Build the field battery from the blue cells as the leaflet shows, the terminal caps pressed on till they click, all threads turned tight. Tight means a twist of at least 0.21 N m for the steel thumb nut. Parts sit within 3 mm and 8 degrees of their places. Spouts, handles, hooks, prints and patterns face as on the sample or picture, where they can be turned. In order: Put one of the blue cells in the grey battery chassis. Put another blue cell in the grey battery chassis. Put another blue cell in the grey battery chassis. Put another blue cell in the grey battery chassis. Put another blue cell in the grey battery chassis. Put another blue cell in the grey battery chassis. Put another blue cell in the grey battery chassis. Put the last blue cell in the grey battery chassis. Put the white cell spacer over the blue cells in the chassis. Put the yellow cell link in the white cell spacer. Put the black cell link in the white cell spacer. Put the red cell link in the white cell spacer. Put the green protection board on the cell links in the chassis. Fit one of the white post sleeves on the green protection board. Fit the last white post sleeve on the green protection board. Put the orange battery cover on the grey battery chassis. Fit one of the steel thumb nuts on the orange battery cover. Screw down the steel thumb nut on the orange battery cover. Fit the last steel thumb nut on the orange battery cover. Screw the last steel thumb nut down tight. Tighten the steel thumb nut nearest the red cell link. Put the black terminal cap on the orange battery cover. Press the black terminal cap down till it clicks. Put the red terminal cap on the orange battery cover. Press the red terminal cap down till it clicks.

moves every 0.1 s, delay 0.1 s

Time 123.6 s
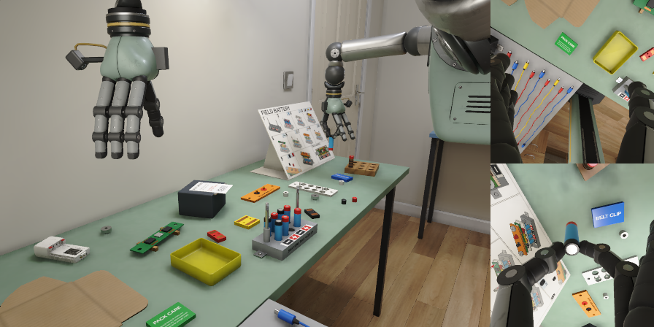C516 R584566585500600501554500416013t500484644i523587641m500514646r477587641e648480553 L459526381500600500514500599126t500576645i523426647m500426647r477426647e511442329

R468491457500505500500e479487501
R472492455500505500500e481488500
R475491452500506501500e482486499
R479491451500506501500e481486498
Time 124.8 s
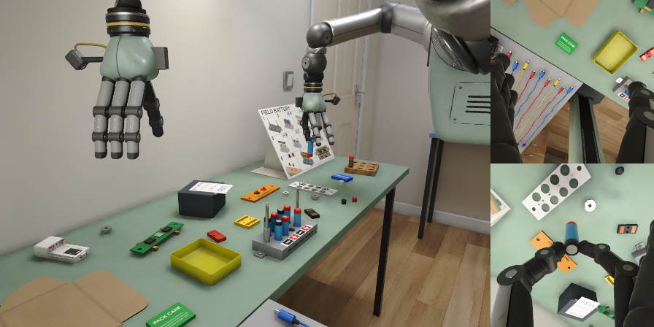C516 R553556522500600500533500406013t500484644i523587641m500514646r477587641e618461549 L459526381500600500514500599126t500576645i523426647m500426647r477426647e511442329

R485492449499505500500e462490484
R485492449499505500500e461491481
R485492448499505500500e460492478
R485492449499505501500e461493475
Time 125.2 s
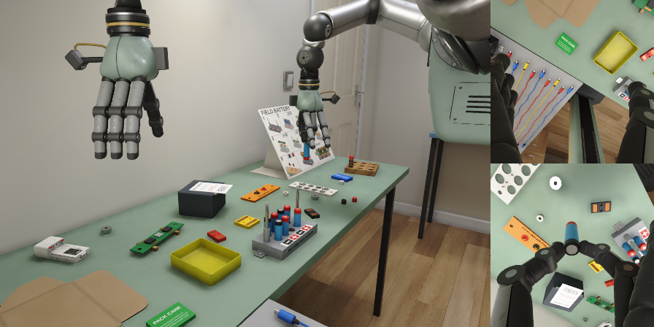C516 R546553500500600500526500403013t500484644i523587641m500514646r477587641e601455541 L459526380500600500514500599126t500576645i523426647m500426647r477426647e511442329

R485492449499505501500e462493472
R485492449499505500500
R485493449500505500500
R485497449500505500500
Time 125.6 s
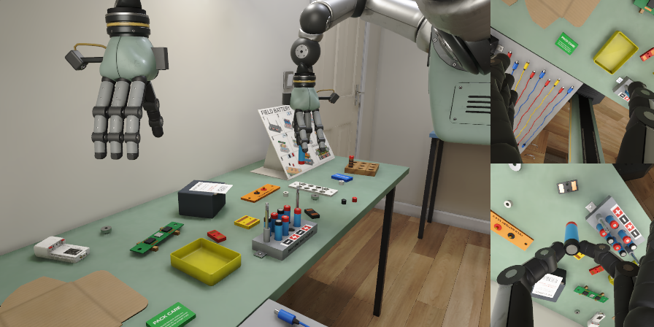C516 R540550480500600500520500402013t500484644i523587641m500514646r477587641e584452529 L459526380500600500514500599126t500576645i523426647m500426647r477426647e511442328

R486506452499505501500
R487518457499505501500e468512467
R490533466500505500500e469521470
R494543476500505500500e474528478
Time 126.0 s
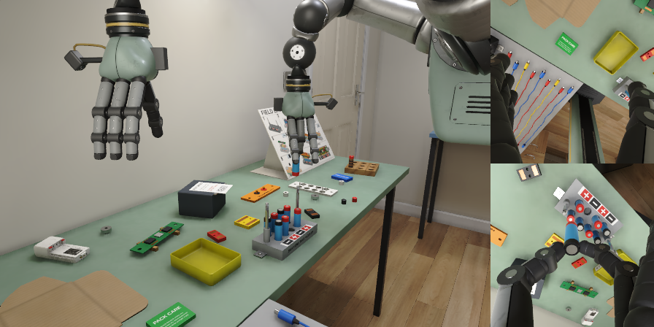C516 R532553456500600500511500401013t500484644i523587641m500514646r477587641e568454514 L459526380500600501514499599126t500576645i523426647m500426647r477426647e511442328

R497549485499504501500e480533485
R499548492499503501500
R500538498
R501525500500500501500
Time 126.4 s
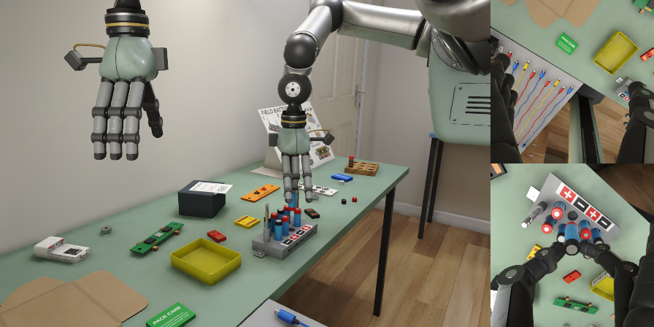C516 R529573448501600500504500400013t500484644i523587641m500514646r477587641e558467506 L458526380500600501514499599126t500576645i523426647m500426647r477426647e511442329

R502512500
hold
hold
R501499501
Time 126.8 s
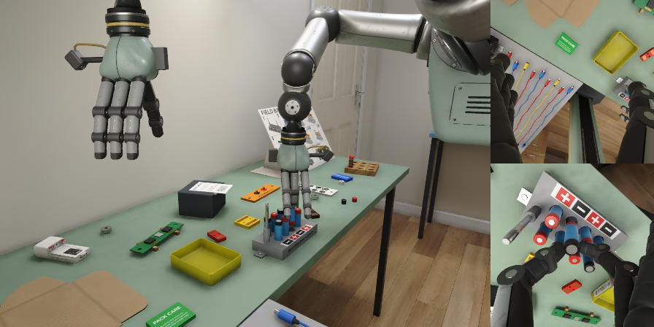C516 R529580447500600500504500400013t500484644i523587641m500514646r477587641e557472505 L459526380500600501514499599126t500576645i523426647m500426647r477426647e511442328

R501500501
R501502501
R502503501
R502504501
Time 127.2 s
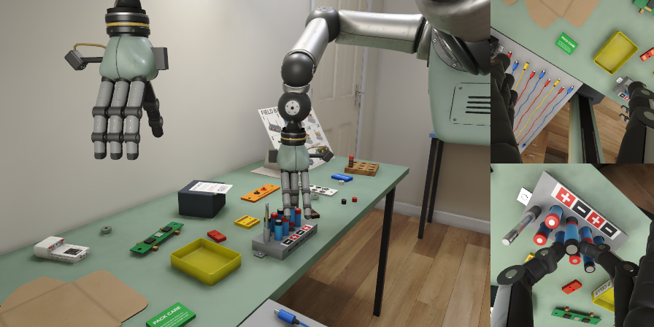C516 R529581448500600500504500400013t500484644i523587641m500514646r477587641e557473506 L459526380500600501514499599126t500576645i523426647m500426647r477426647e511442329

R502504501
R501504500
R501504500
R501504501
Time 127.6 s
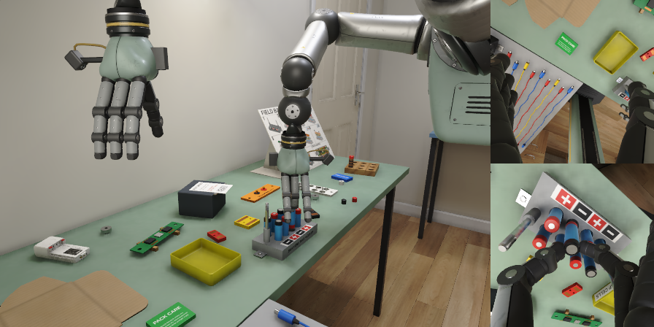C516 R529583448500600500504500400013t500484644i523587641m500514646r477587641e556474506 L459526380500600501514499599126t500576645i523426647m500426647r477426647e511442329

R501504501
R501505500
R502505500
R502504501
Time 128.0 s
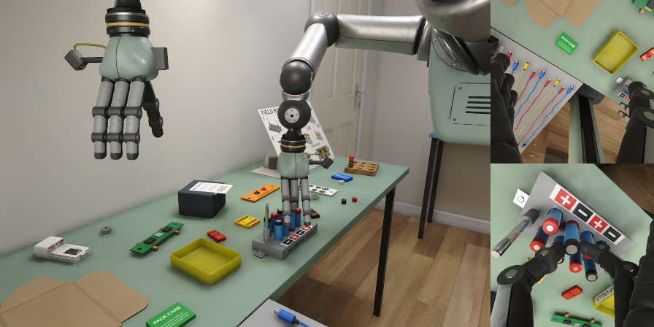C516 R529585448500600500504500400013t500484644i523587641m500514646r477587641e556476505 L459526380500600501514499599126t500576645i523426647m500426647r477426647e511442329

R501504501
R501504500
R501504500
R501504500
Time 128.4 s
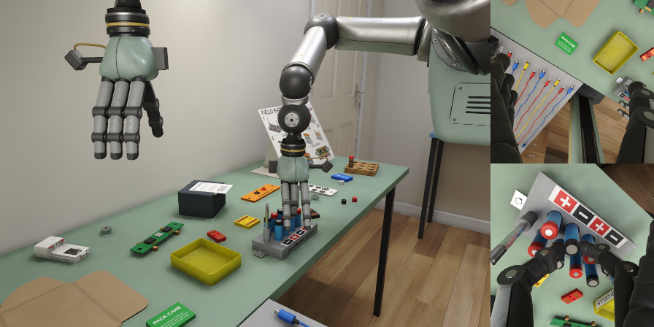C516 R529588448500600500504500400013t500484644i523587641m500514646r477587641e556477505 L459526380500600501514499599126t500576645i523426647m500426647r477426647e511442329

R502503500
R502502500
hold
R501499500
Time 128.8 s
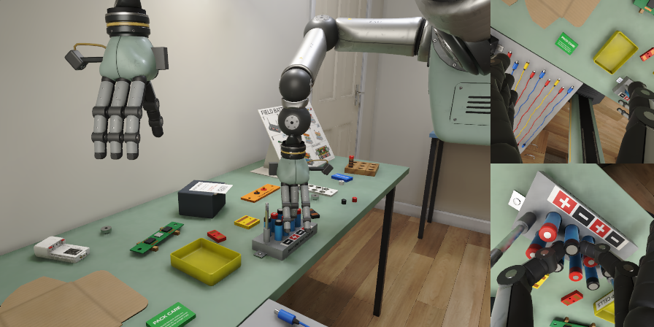C516 R529589448500600500504500400012t500484644i523587641m500514646r477587641e555478505 L459526380500600501514499599126t500576645i523426647m500426647r477426647e511442329

hold
hold
hold
hold
hold
